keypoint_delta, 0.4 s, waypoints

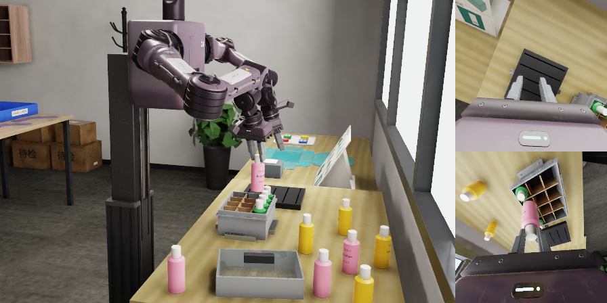R 103 367 1522, 20 94 28, -81 0 59, 23. L 219 416 1912, 34 94 2, 9 -1 -100, 35. Base. Camera 624, 0 23 97, 100 -2 0

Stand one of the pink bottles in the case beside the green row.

R496508592495500505502500498 L500500500500500501500500501 B500500500
